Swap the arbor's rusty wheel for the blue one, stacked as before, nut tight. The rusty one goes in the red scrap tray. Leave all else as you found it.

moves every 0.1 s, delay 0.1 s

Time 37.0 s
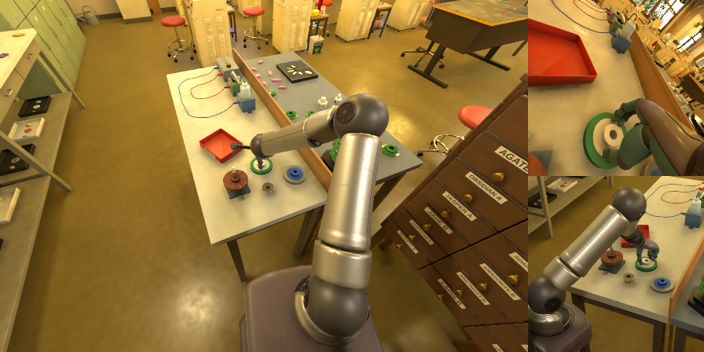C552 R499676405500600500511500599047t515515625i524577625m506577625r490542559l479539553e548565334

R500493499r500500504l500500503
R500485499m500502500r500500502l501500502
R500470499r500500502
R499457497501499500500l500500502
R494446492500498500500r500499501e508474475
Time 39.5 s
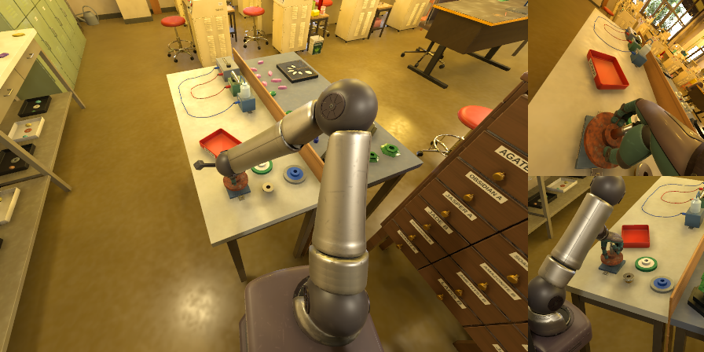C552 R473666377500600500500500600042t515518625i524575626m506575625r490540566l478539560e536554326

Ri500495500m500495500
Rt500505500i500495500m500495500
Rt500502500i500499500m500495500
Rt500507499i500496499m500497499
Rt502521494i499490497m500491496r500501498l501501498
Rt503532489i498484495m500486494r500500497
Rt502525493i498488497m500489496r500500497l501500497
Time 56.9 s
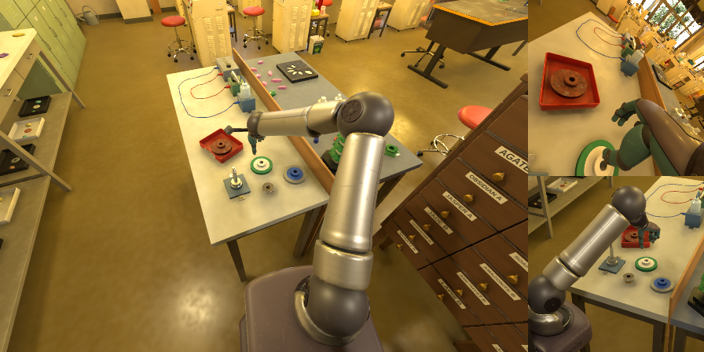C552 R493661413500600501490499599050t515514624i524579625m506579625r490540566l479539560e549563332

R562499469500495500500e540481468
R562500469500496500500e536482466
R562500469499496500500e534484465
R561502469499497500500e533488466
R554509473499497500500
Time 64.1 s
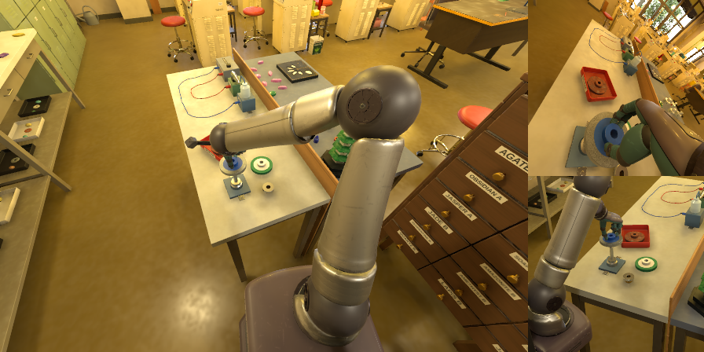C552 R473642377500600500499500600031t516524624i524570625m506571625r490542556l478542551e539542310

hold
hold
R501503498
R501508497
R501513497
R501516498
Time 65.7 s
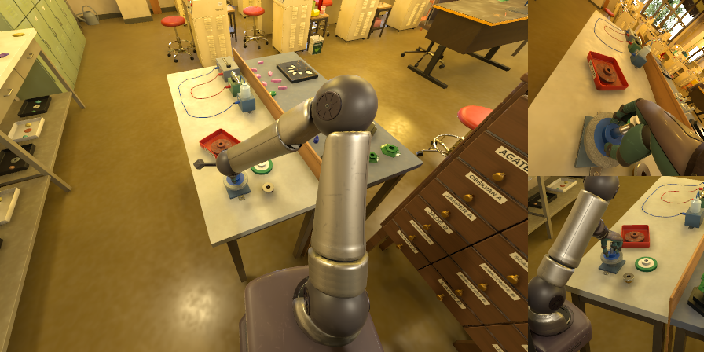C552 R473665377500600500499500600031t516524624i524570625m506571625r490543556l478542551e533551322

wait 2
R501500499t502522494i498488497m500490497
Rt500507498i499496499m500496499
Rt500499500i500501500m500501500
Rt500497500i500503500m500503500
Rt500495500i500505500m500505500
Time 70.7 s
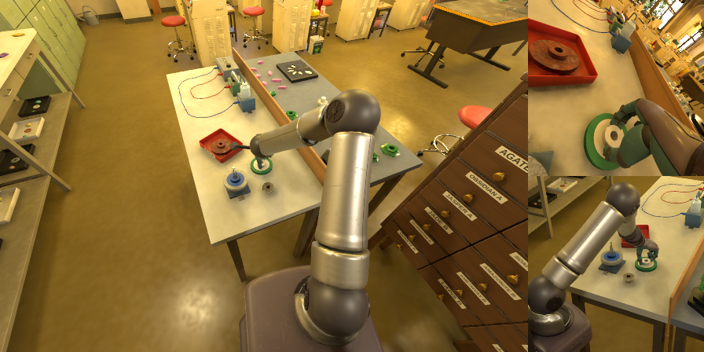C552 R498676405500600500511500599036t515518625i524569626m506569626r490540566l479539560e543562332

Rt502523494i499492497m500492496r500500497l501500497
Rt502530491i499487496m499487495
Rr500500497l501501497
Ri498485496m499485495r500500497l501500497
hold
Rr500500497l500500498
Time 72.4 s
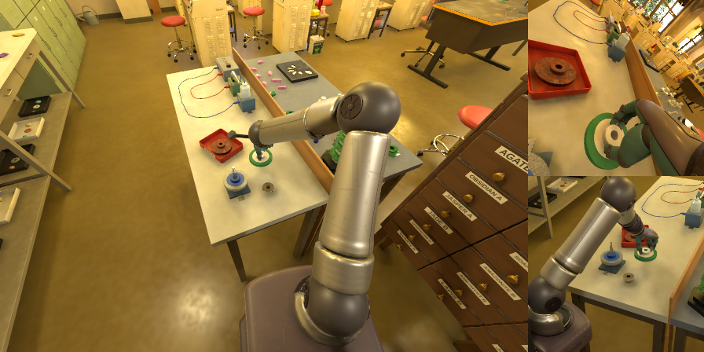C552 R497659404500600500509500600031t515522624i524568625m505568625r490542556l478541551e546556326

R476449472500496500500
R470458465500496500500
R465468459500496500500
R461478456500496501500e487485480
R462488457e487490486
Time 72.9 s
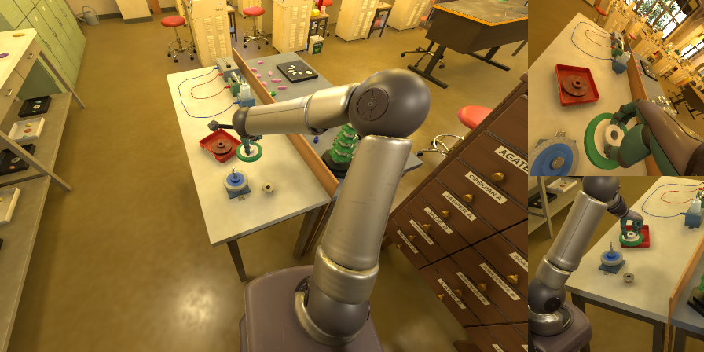C552 R485640391500600501503499600031t515522624i524568625m505568625r490542556l478541551e544544313

R465498461499497500500
R474505470
R484510481
R494510491
R499508496
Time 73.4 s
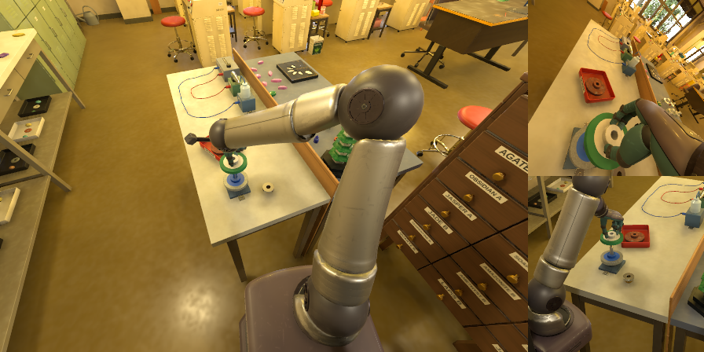C552 R473641378500600500500500600031t515522624i524568625m505568625r490542556l478541551e539541309

hold
hold
hold
R501503500
R502507500t501528491m501487495r500501499
R502513500
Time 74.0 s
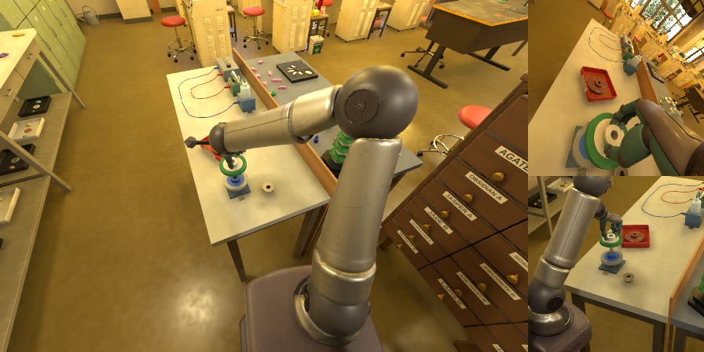C552 R472643377500600500500500600031t515522624i524568625m505568625r490542556l478541551e538542310

R501516499
R501518499
R501520499
R501523499
R501525499e495512516
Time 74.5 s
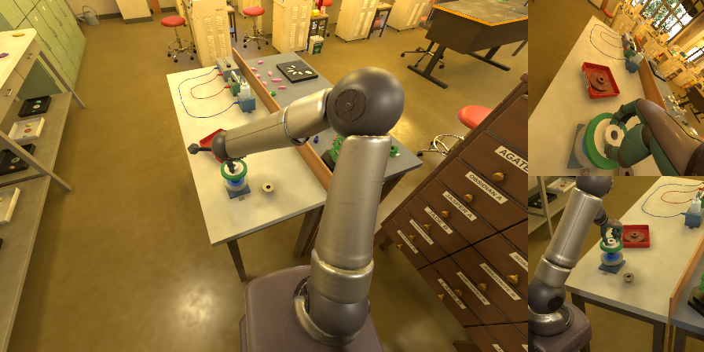C552 R473650377500600500500500600032t515522624i524568625m507569625r490543556l478541551e536544314

R501522499
R501516499
R501508499
hold
hold
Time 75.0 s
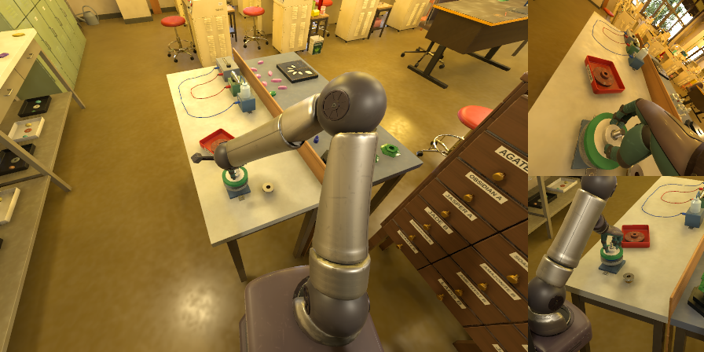C552 R473659377500600500500500600032t515522624i524568625m507569625r490543556l478541551e534548319

hold
Rt501515497i499493498m500493498
Rt500501500i500499500m500499500
Rt500498500i500502500m500502500
R501500499t500496500i500504500m500504500
Rt500494500i500508500m500508500r500499502l500499501
Rt500496500m500507500r500498506l501497503
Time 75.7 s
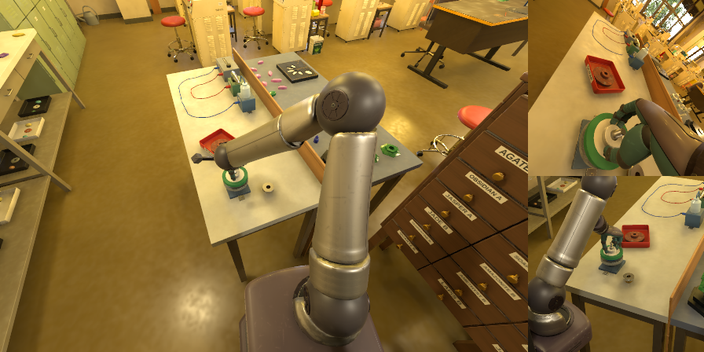C552 R472659377500600500500500600039t515518624i524571625m507572625r490543556l478541551e534548319

Rt500499500m500506500r500498506l501498505
Ri499501500m500504500r500497504
R501496500t500495500i499507500m500510500r500500504
R501491500m500510500r500501503l500500502
R501481500m500506500r500501503
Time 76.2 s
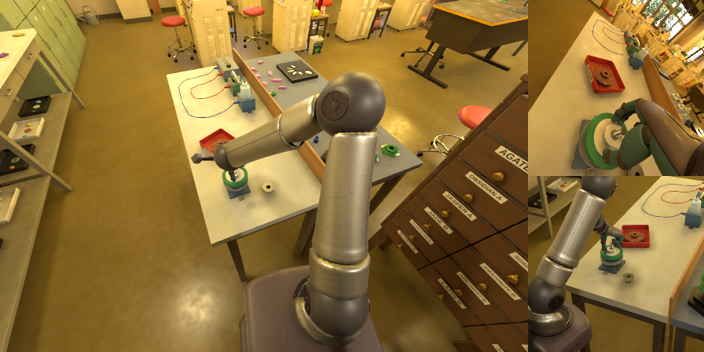C552 R473659377500600500500500600054t515513624i524580625m507583625r490540563l479539556e534548319

R501469499m500499500r500500502l500500502
R507461498
R520458496501501500500l501500502
R536468493500502500500e522479465
R550484491500503500500l500500501e523482465
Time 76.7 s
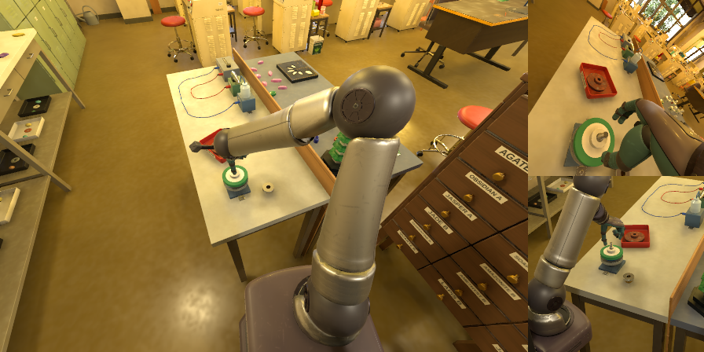C552 R476645377500600500501500600059t515510624i523583625m507584625r490540566l479539559e538542311

R556503491500503500500e519487472
R557518491500504500500e514492480
R551531491500504500500
R543542492500504500500
R531548494500503500500
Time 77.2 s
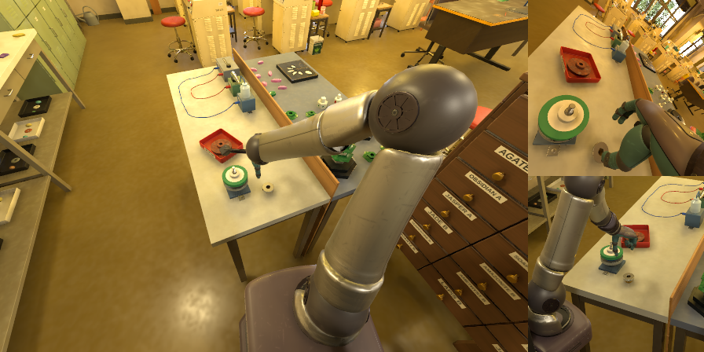C552 R498649374500600500506500600059t515510624i523583625m507584625r490540566l478539559e545537300

R519548496500503500500
R510541498e505521535
R504530498
R502518499
R501509499
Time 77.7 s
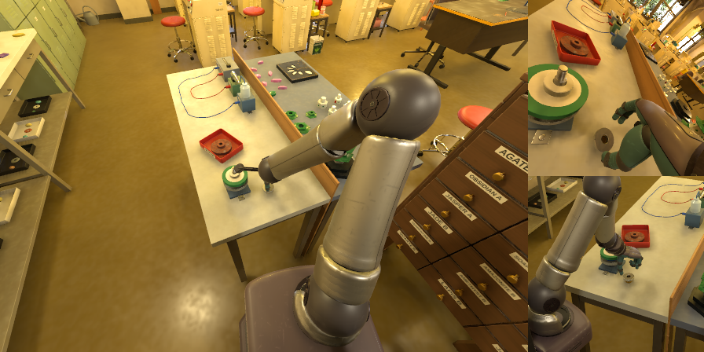C552 R505667372500600500509500600059t515510624i523583625m507584625r490540566l478539559e547544312

hold
hold
hold
R500502499
R500506498t501506500i500497500m500498500
R500512498t500502500i500498500
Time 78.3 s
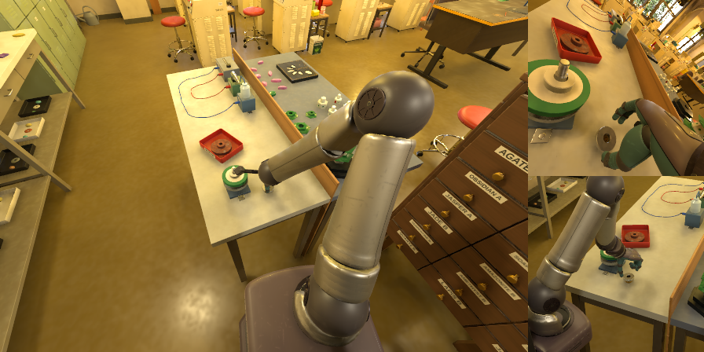C552 R505669372500600500509500600059t515510624i523583625m507584625r490540566l478539559e547545314

R500516498t500506500i500496500m500497500
R500515499t500499500i500499500m500499500
R501512499
R501506500i500501500
hold
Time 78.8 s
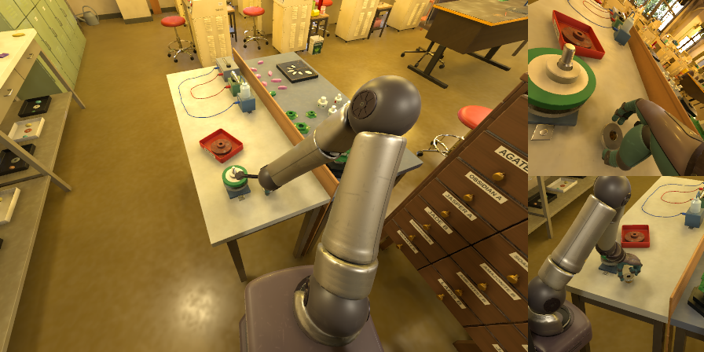C552 R505675372500600500509500600053t515513624i523580625m506581625r490540566l478539559e548550319

hold
Rt500505500i500495500m500495500
hold
Rt500505500i500495500m500495500
Rt500499500i500495500m500495500
Ri500495500m500495500
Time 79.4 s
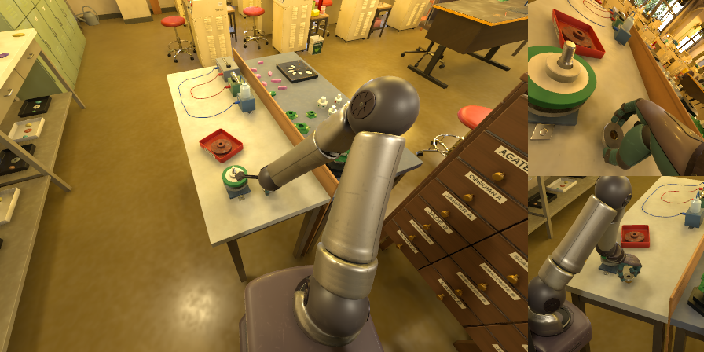C552 R505676372500600500509500600045t515516625i523576625m506577625r490540566l478539559e548550320

Rt500499500i500501500m500495500
Rt500506500i500500499m500500499
Rt501514498i500496499m500498499r500500498l501501498
Rt501520497i499492499m500495498r500500497
Rm500492498l501501497
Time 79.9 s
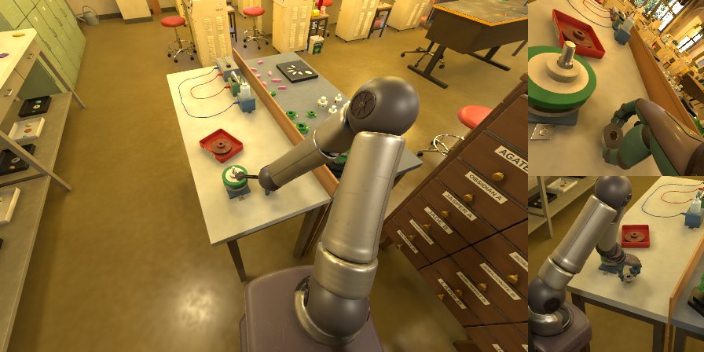C552 R505676372500600500509500600043t515517625i524574625m506574625r490540565l479539559e548550320

Rt501517497i499490499m499490498r500500497
Rr500500497l500500498
Rr500500497l500500498
Rt501512498i500493499m500494498r500500497l500500498
Rl500501498
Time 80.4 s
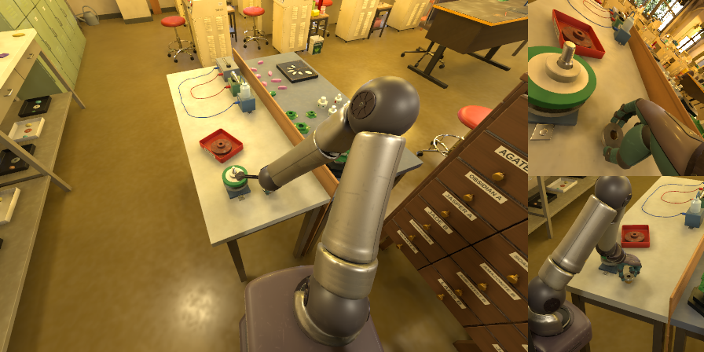C552 R505676372500600501509499600041t515518624i524573625m506573625r490540561l479540555e548550320

Rr500501497l500501498
R500500499t501513498l500501498
hold
R500497499i499494499r500501499l500501498
R501491499
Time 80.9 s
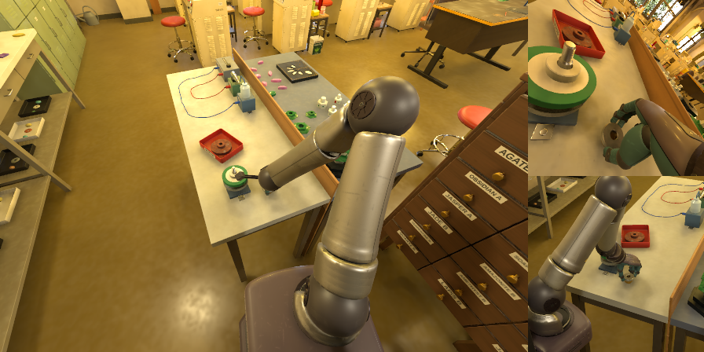C552 R505676372500600501509499600041t515517624i524573625m506573625r490541557l478541552e548550320

R500479499
R499465499500499500500r499501499
R495452500500498500500
R489443501500497500500t502515498i499492499
R478441504500497500500t502517497i499492498m500493498
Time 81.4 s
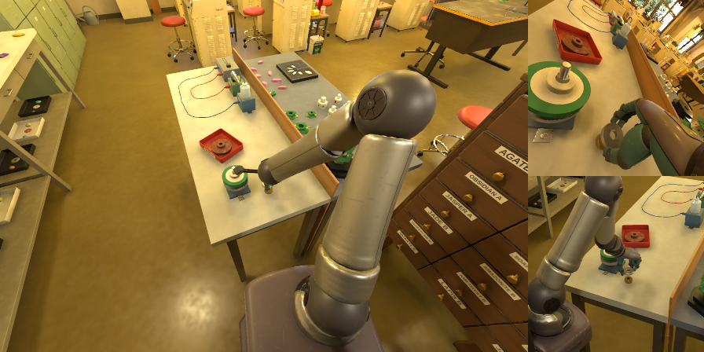C552 R505666372500600500508500600041t515517624i524573625m506573625r490542556l478542551e546543311

R466445506500496500500t502518497i499491498m500492498r500501500e495486473
R454456507500496501500
R445469508499496501500
R442482508499496500500
R445493508500497500500
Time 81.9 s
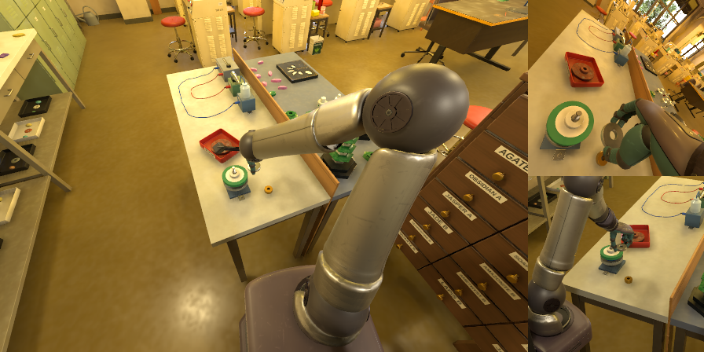C552 R489644375500600501503499600041t515518624i524573625m506573625r490543556l478542551e543537301

R458503505
R475510503
R489511501500499500500e494509515
R498508500e499506510
hold
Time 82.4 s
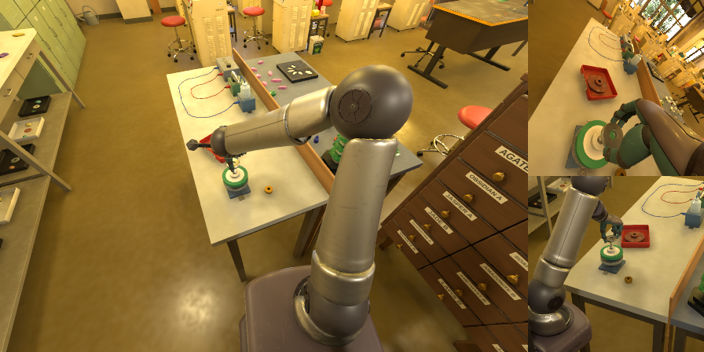C552 R473646377500600500500500600041t515518625i524573625m506573625r490543556l478542551e536542311

hold
hold
R501503499
R501507498
R501511498
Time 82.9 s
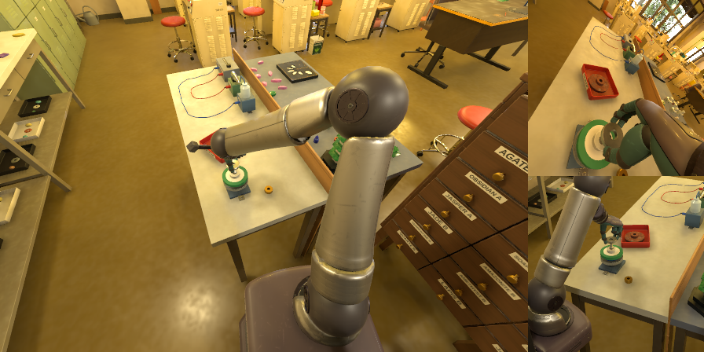C552 R472647378500600500500500600041t515518625i524573625m506573625r490543556l478542551e536543312

R501514498
R501515499
R501516499
R501514499
R501511499
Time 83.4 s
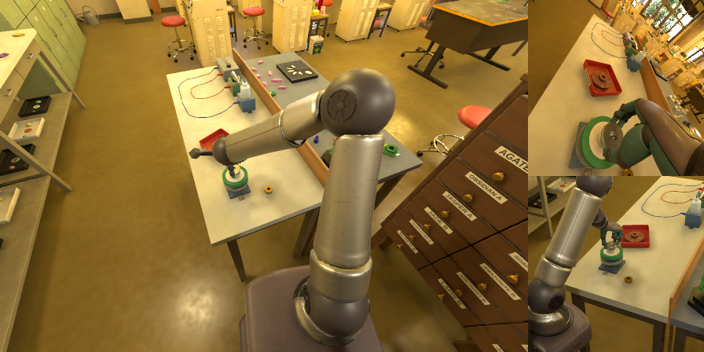C552 R472654377500600500500500600041t515518625i524573625m506573625r490543556l478542551e534545315

hold
hold
hold
R501500499t500514498i499493499m500494499
Rt500505500i499498500m500498500
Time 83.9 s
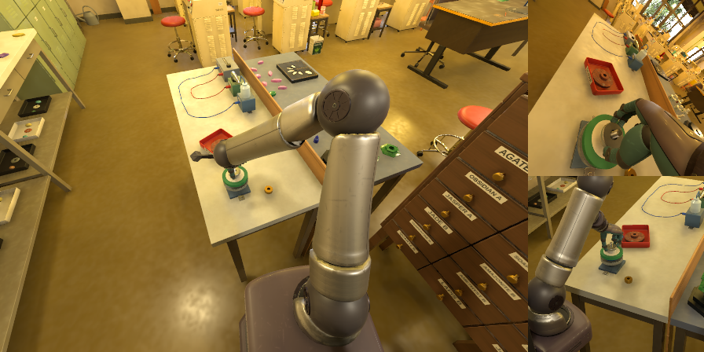C552 R473656377500600500500500600041t515518625i524573625m506573625r490543556l478542551e533546316

Rt500499500i500501500m500501500
Rt500497500i500503500m500503500
Rt500495500i500505500m500505500
Rt500494500i500507500m500508500r500498503l500498504
Rt500497500i500505500m500505500r500499503l500499503
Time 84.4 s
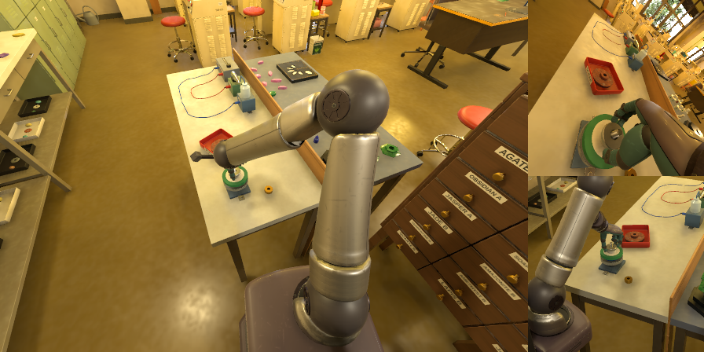C552 R473656377500600500500500600049t515513625i524577625m506577626r490543556l478542551e533546317

Rt500500499r500498506l501498506
R501498499t500502500i500499500m500499500r500499508l501498506
R501493499t500506500i500497500m500497500r500499506l501499505
R501487499t500504500i500496500m500496500
R501475500t500506499m500497499
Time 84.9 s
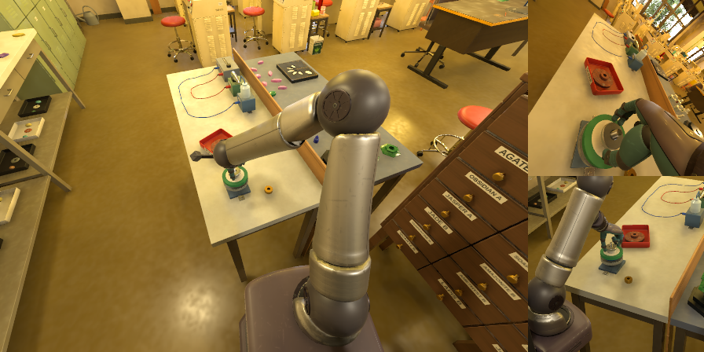C552 R472655377500600500500500600050t515515625i524579625m506580626r490541566l479539559e534546316

R505466499t500500499i500499500m500499500e512488482
R519464497500502501500t500499500
R535471493t500499501
R549487490500503500500
R556502488500503500500
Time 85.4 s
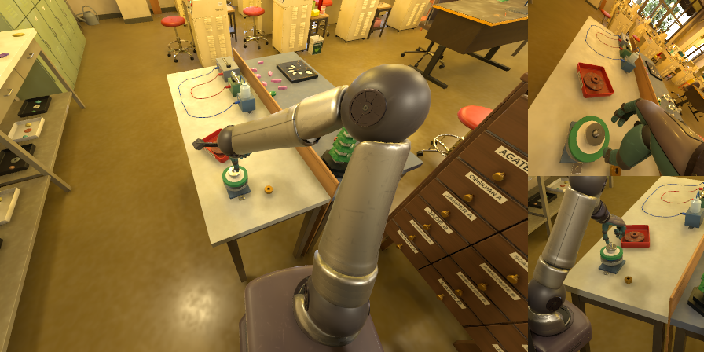C552 R480643376500600500501500600047t515516624i524577625m506578626r490541566l479539559e539540307

R556519489500503500500e513492481
R552531490500504500500e510499495
R541543492e506507513
R531550493500503500500e504514527
R519550495500503500500e504520536
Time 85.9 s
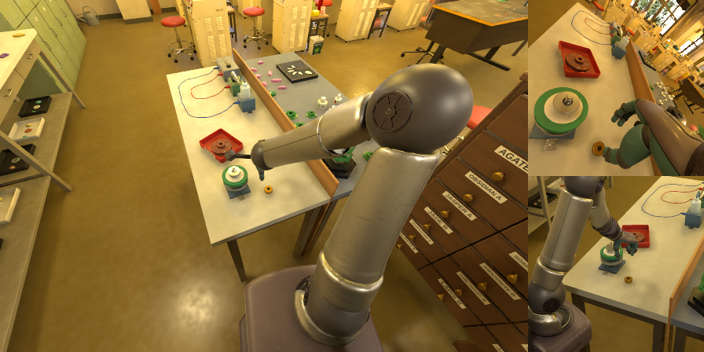C552 R501654372500600500506500600046t515517625i524577625m506578626r490541566l479539559e544537300

R511545496e504523538
R505534498
R502524498
R501513499
hold
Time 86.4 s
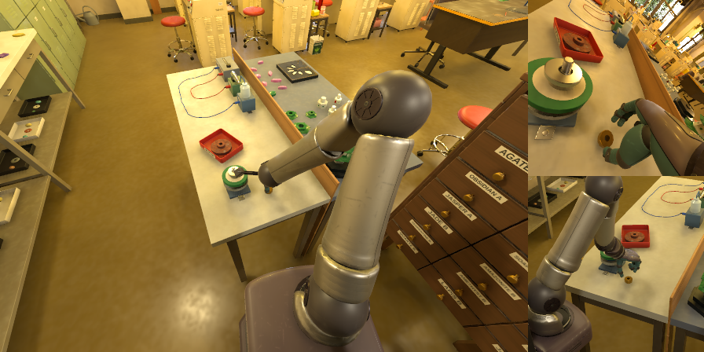C552 R505670371500600500509500600046t515517625i524577625m506578626r490541566l479539559e546545314

hold
hold
R502503499t500502500i500499500m500499500
R503507499t500507499i500497500m500497499
R503513499t500501500i500499500m500499500
R502517500i500499500m500499500
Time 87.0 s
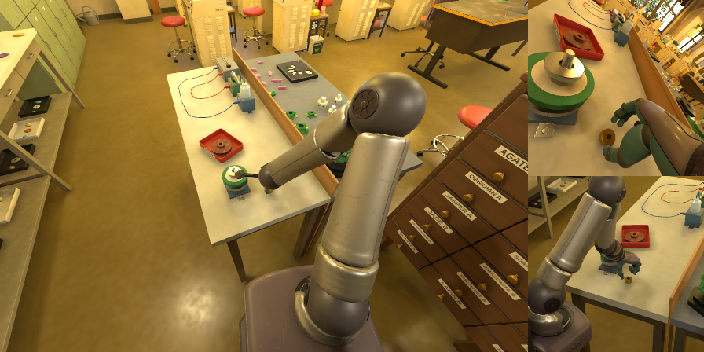C552 R505673371500600500509500600040t515520624i524576625m506576625r490541566l479539559e546547316

R501517499
R500513499t500499500
R500507499
R500503499
hold
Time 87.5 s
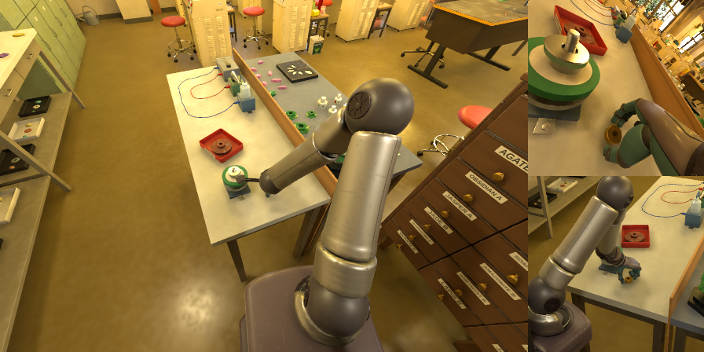C552 R505679371500600500509500600042t515518625i524576625m506576625r490541566l479539559e547552322

Rt500505500i500495500m500495500
hold
Rt500505500i500495500m500495500
Rt500505500i500495500m500495500
Rt500505500i500495500m500495500
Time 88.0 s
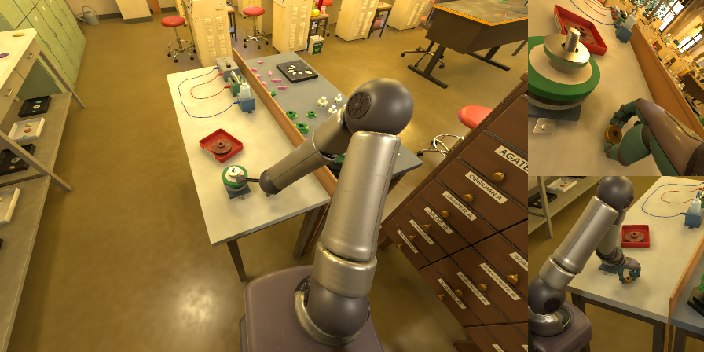C552 R505679371500600500509500600032t515523625i524570625m506571625r490541566l479539559e547552322

Rt500500499i500494500m501500500
Rt500505499i500498499m500498499
Rt501513497i499496499m500495498r500500498l500500498
Rt502515497m500494498r500500497
Ri499495499l501500497
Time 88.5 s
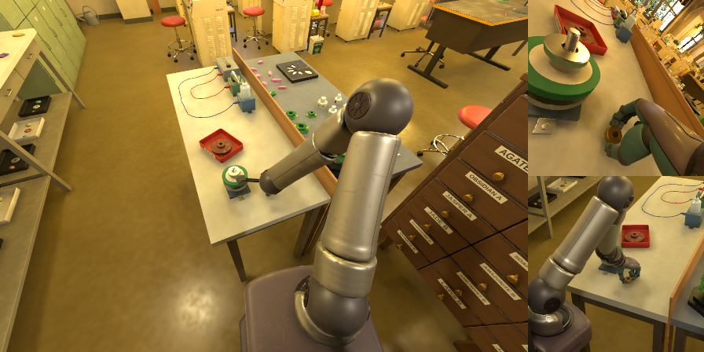C552 R505679371500600500509500600028t515525624i524568626m506569625r490541565l479539558e547552322

Ri499493498m500493498r500500497
Rt501513497r500500497l501501498
Rl500500498
Rr500500497l500500498
hold
R501494499r500501497l500501498
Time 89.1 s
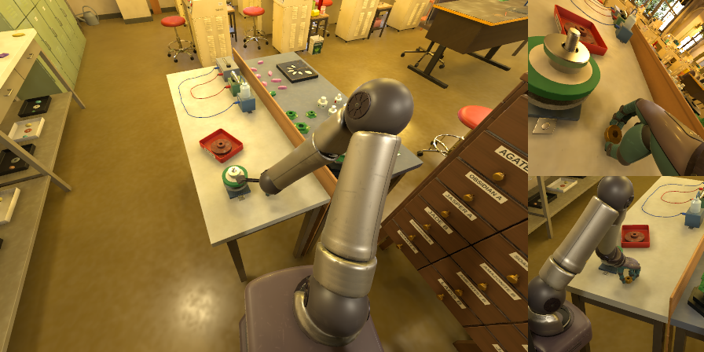C552 R505679371500600500509500600028t515525624i524567625m506569625r490540560l479540554e547552322

R501487499
R500475499
R499465500r500501498l500501498
R496453501500499500500t500514497
R492446501500498500500t501516496i499492498m500492498r500501499l500501499
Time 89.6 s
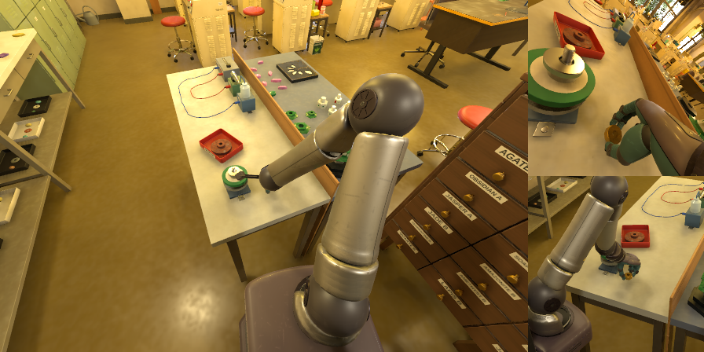C552 R505672371500600500509500600028t515525624i524567625m506569625r490541557l478541552e546547316

R484443502500497500500t501518495m500492497r499501499
R476445503500496500500m500491497
R465451506500496500500
R457459507500497500500r500501500
R450470508500497500500e494504511
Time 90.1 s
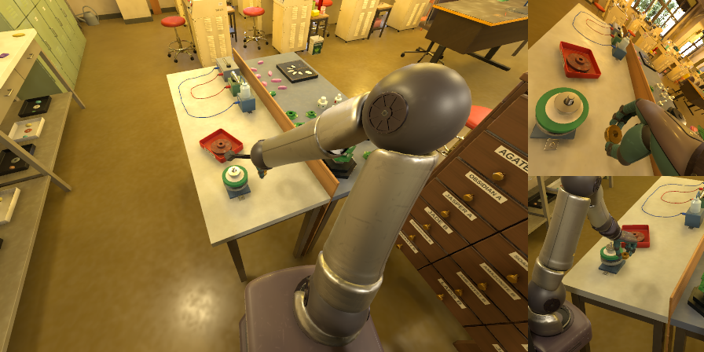C552 R499651372500600501505499600027t515526624i524567625m507569625r489543556l478542551e542536298

R447480508500497500500
R450493508
R458502507500498501500
R472509504
R486511502
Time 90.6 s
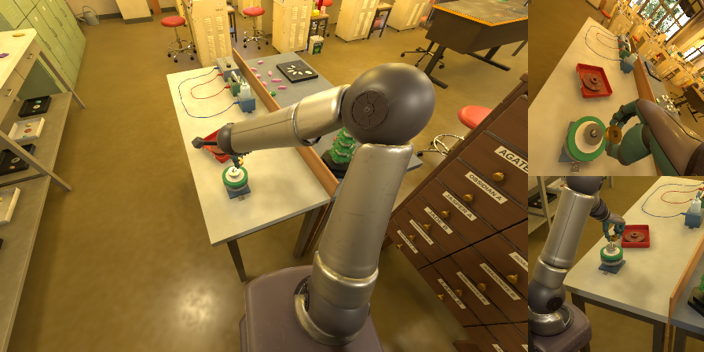C552 R476642376500600500501500600027t515526624i524567625m507569625r490543556l478542551e538539306

R496509500
hold
hold
hold
R502502499
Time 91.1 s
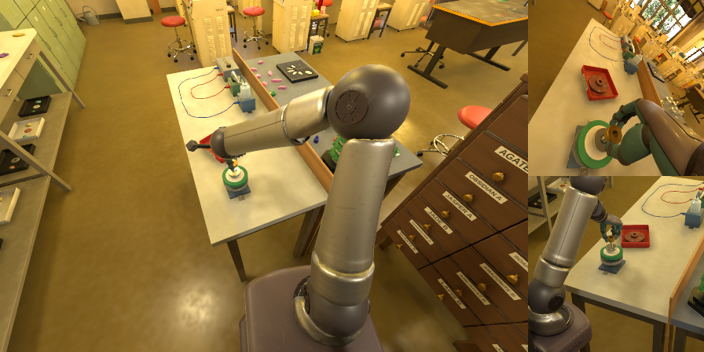C552 R472645377500600500500500600027t515526624i524567625m507569625r490543556l478542551e535541310

R502505498
R502508498
R501509498
R501510499
R501510499
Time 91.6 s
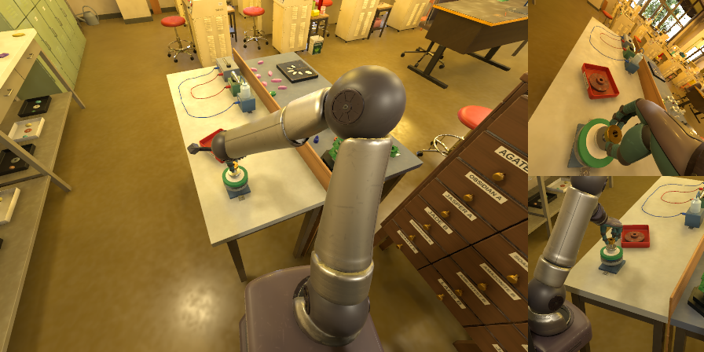C552 R473649377500600500500500600027t515526624i524567625m507569625r490543556l478542551e535542311

R501507499
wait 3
Rt501509498i499495499m500496499
R501500500t500499500i500499500m500499500
R501500502t500498500i500502500m500502500
R501500503t500496500i500504500m500504500
